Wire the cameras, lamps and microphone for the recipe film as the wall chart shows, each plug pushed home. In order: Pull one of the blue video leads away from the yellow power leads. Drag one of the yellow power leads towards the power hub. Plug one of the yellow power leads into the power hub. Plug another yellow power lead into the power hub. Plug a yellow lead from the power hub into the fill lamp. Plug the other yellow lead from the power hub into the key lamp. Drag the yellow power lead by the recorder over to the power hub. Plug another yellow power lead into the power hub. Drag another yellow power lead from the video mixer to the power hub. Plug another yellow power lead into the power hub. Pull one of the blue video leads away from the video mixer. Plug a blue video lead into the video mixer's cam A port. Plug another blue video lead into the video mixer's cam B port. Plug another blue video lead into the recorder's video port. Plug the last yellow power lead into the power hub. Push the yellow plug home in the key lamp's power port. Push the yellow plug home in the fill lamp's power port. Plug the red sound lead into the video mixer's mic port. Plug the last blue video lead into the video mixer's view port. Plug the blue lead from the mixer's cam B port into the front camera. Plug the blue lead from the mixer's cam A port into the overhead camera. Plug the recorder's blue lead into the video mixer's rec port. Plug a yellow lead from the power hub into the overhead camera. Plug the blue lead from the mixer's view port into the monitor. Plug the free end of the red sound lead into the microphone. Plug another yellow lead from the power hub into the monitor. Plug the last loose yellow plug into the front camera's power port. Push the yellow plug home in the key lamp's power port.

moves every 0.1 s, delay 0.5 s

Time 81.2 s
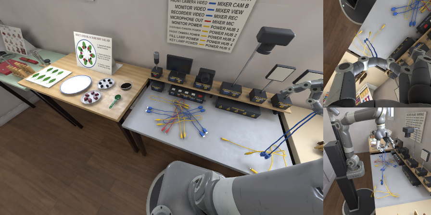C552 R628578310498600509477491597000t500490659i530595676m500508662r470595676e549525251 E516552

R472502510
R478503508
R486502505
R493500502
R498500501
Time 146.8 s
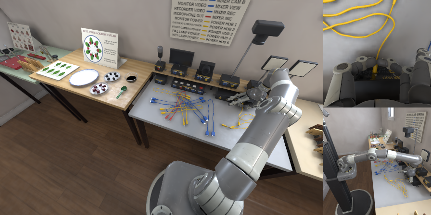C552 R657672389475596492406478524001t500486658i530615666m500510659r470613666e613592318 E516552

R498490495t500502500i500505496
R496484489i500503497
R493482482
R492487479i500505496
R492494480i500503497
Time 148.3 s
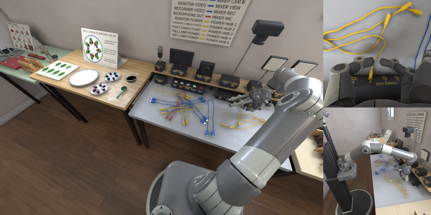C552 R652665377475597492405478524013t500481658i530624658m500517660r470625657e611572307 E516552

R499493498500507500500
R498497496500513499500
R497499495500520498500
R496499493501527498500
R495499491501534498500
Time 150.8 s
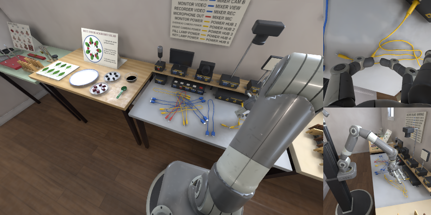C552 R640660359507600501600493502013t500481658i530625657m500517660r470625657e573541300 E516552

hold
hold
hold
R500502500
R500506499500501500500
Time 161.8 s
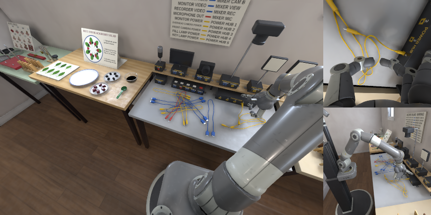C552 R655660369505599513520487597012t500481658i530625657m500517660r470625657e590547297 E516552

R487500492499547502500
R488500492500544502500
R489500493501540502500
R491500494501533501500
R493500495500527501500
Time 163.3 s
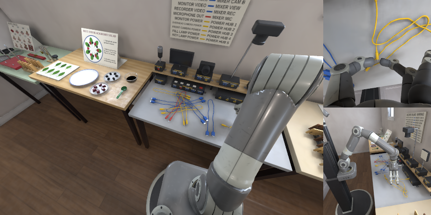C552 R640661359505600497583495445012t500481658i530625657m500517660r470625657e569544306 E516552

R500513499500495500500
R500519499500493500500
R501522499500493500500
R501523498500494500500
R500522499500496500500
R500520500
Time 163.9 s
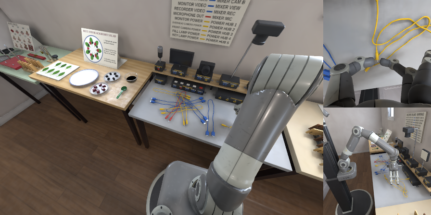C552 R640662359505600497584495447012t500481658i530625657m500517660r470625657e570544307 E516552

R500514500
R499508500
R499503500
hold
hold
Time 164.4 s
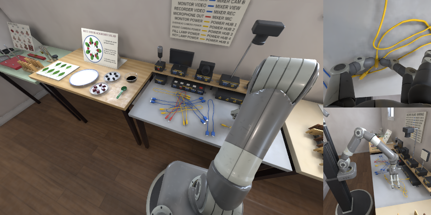C552 R640674358505600497590495457012t500481658i530625657m500517660r470625657e573548310 E516552

Rt500505501m500496501
hold
Rm500499501
R499503500t500504500m500502500
Rt500503500
Rt500503500
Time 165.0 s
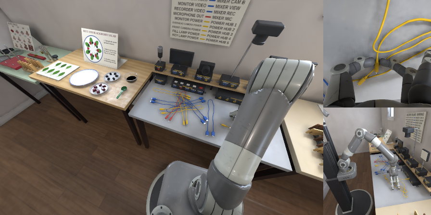C552 R640677358505600498590494457012t500482657i530625657m500517659r470625657e574549312 E516552

Rt500503500
Rt500503500m500501501
Rt500498500
Rt500505496i500498502m500488495r500496503
Rt500513491i500495505m500476486r500493506
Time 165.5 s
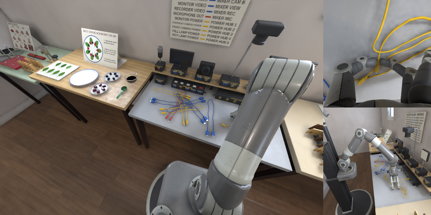C552 R640677358505600498590494457006t500487657i530625657m500517659r470625657e574549312 E516552

Rt500518487i500492507m500469479r500493506
R499499500t500518488i500492507m500472481r500492506
R499495500i500492506r500492506
R500489500t500518487i500491506m500472480r500492506
R500483500t500519487i500492505m500471480r500492505
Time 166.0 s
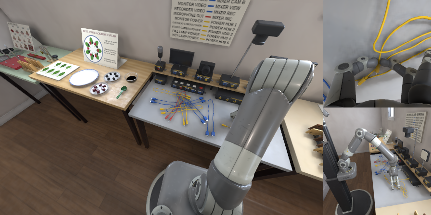C552 R640677358505600498590494457004t500489657i530624657m500516658r470624657e574549312 E516552

R500483500i500492505r500492505
R500487500i500492505r500492505
R500492500t500519486i500492505m500470479r500492505
Rt500520485i500493504m500469478r500492504
hold
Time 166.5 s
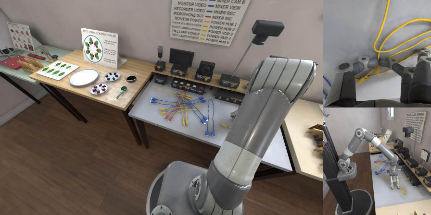C552 R640675358505600498590495457000t500491656i530613667m500513658r470613666e573548311 E516552

hold
Ri500498501m500469477r500496501
hold
hold
hold
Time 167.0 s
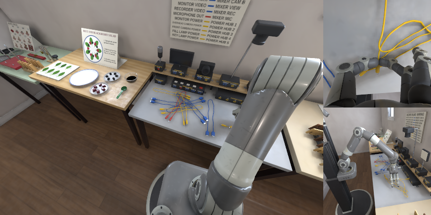C552 R640669358505600498590495457000t500492657i530602674m500513659r470601674e572546308 E516552

hold
hold
R500494500
R500487500
R500481500500499500500
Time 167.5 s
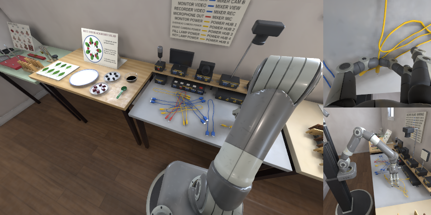C552 R640669358505600498590495457000t500492658i530599675m500513659r470594676e572546308 E516552

R501480500500498500500
R502486501500495500500
R502493502500492500500
R504497503500487500500
R506499504500482499500
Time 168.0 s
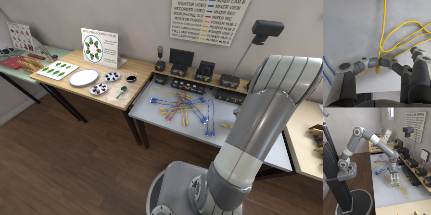C552 R640667358505600498590495457000t500492658i530599675m500513659r470594676e571545307 E516552

R508500505500476499500
R509501506500470499500
R511500507501466498500
R512499508502463498500
R512499508502461499500
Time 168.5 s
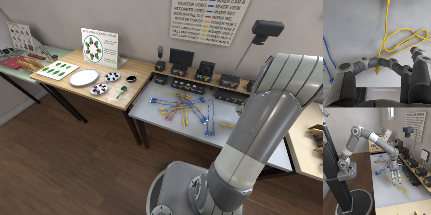C552 R641660359506600499596494473000t500492658i530599675m500513659r470594676e572543304 E516552

R512500507501460499500
R513500508502460499500
R513500508502460499500
R514500508502460499500
R513500508503460500500
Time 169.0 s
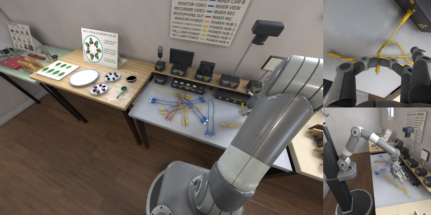C552 R646660363508600504596491528000t500492658i530599675m500513660r470594676e577544302 E516552

R513500508503459500500
R514501508502459501500
R514500509502460501500
R514500509502460501500
R513500509502461501500
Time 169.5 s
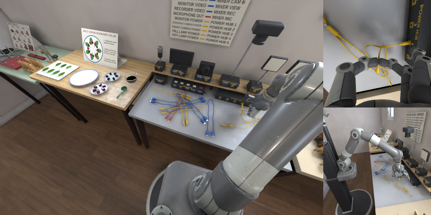C552 R653660368504599511548489587000t500492658i530599675m500513660r470594676e588546299 E516552

R513501509502462501500
R512501508501465501500
R510500507501469501500
R508500507501474501500
R507501505500479501500
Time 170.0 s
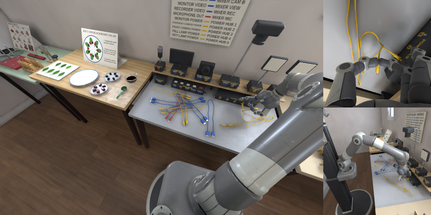C552 R661660373492599513471485595000t500492658i530599675m500513660r470594676e603555297 E516552

R504503504500485501500
R503506503500490501500
R502516501500495500500
R501527501500498500500
R500526500
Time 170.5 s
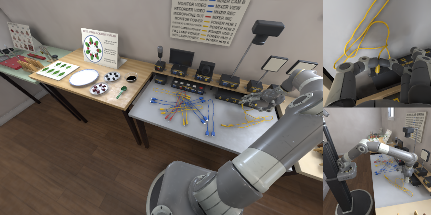C552 R667660377483598507421482559000t500492658i530599675m500513660r470594676e613569301 E516552

R500519500
R500509500
R500503500
hold
hold
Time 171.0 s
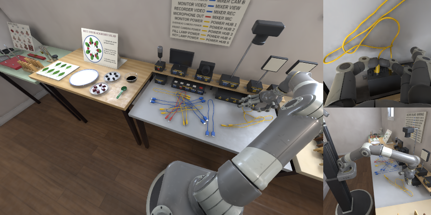C552 R668668378480598504412481544000t500492658i530599675m500513660r470594676e616577305 E516552

R501500501500498499500
R502501502501496499500
R503501503501494499500
R504501504501493499500
R503502505501494500500
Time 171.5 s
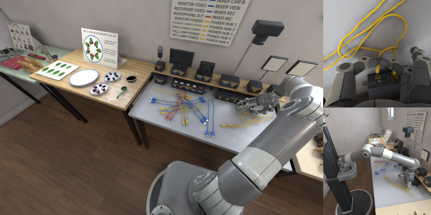C552 R668673378480598504412481544000t500492658i530599675m500513660r470594676e617579305 E516552

R503502505501496500500
R502502505
R501503505500499500500
R501504504
R500503504
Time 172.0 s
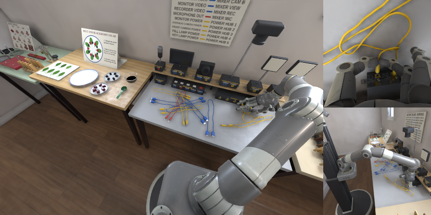C552 R670673379481598503408481535000t500492658i530599675m500513660r470594676e618582307 E516552

R500502504
R501502505
R501500505500499500500
R501497506500497500500
R501495507500497500500
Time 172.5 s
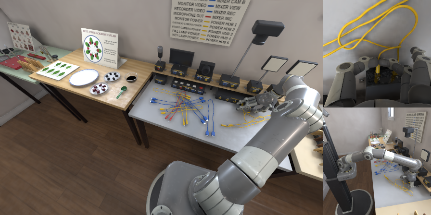C552 R670675382481598503407481532000t500492657i530599675m500513660r470594676e618585308 E516552

R501494509500497500500
R500493510
R500494510500498499500
R500495509
R500496508
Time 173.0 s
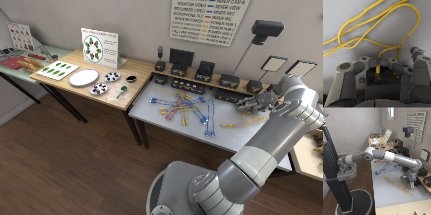C552 R671675383481598503407481530000t500492658i530599675m500513660r470594676e619587310 E516552

R501497510
R501497511
R501496512
R502497513
R502497514t500521484i500499500m500468476
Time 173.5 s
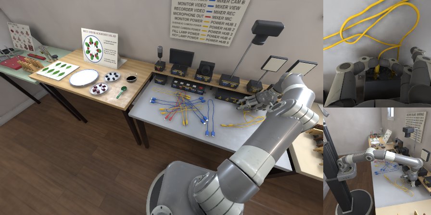C552 R671673384481598501405482527000t500492658i530599675m500513660r470594676e618589312 E516552

R502497515
hold
R502497515i500497501m500467475
hold
hold
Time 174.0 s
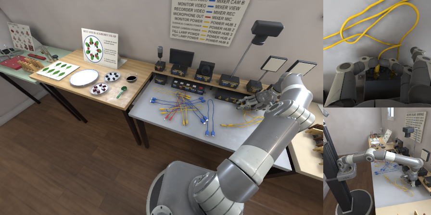C552 R672673385481598501406481527000t500492658i530599675m500513660r470594676e618591313 E516552

R501497513
R500497511
R499498507501500500500
R498498503
R497498500
R496499499
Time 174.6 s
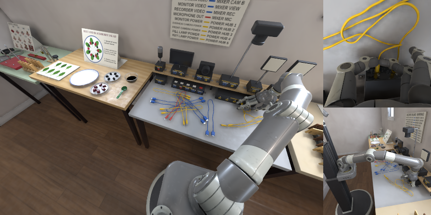C552 R672673385481598501405481527000t500493659i530595676m500514661r470594676e618592314 E516552

hold
R498499499
R498499498
hold
hold
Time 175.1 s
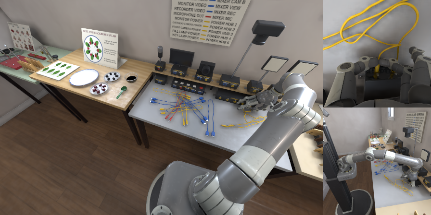C552 R671673383481598502405482527000t500493659i530595676m500513661r470594676e618588310 E516552

R499499501
R499499504
R500499506
R501499506
R499498503
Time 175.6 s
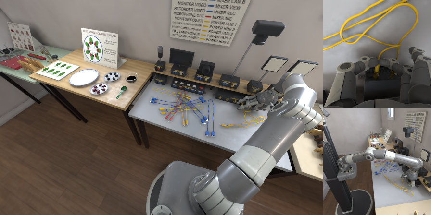C552 R671673383481598502406481527000t500493659i530595676m500513661r470594676e618587310 E516552

R498498501t500521483r500501500
Rt500514488i500508496m500474482r500508497
Rt500500495i500517491m500489493r500519490
R498499501t500490499i500522487m500502499r500523486
Rt500489500i500520487m500504500r500520487
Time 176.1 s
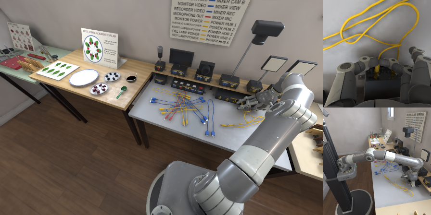C552 R671673384481598502406481527000t500493659i530595676m500513661r470594676e618589312 E516552

Rt500489500i500515488m500506501r500514489
Rt500491500i500509492m500504501r500508493
Rt500497499
R500499499t500501500r500503497
R500494498r500503497
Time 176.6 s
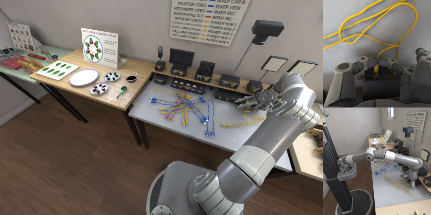C552 R671673384481598502406481527001t500488658i530612667m500512659r470613666e618588311 E516552

R499489496i500501500r500503497
R496485489r500503497
R493483482r500503497
R491487478r500506494
R491494479r500507494
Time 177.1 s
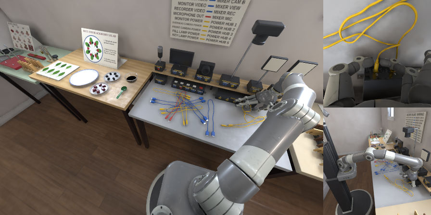C552 R671672383481598502405481527014t500480658i530624657m500517660r470620661e618588311 E516552

R494498484
R496499490
hold
hold
R500500500
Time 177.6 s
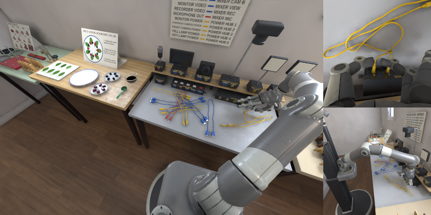C552 R667665375481598502405482527013t500481658i530625657m500517660r470618663e616576304 E516552

hold
hold
R500497500
R500493500
R499489500
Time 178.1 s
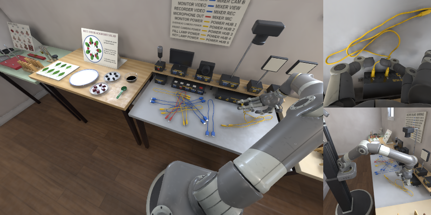C552 R666665372481598502405481527013t500481658i530625657m500517660r470624658e615570300 E516552

R499488500500501500500
R499491500501504500500
R497496499501507499500
R495499497500511498500
R493499497500515497500
R491500496500521496500
R488500495500526495500
